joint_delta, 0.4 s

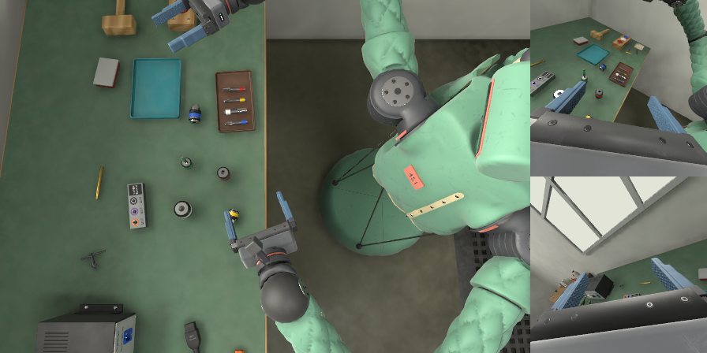R joints 75 123 -45 135 66 -32 -104, 483 -615 398, 99 -11 -7, -13 -89 -43, 110. L joints 87 20 -62 111 -63 56 -16, 556 -229 281, -30 -84 -45, -95 31 6, 110. Torso joints 466. Camera 603 -139 1079, -13 -16 -98, -79 61 1

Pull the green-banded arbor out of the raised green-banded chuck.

R495501507498505501499500 L591482372415647447426500 T495
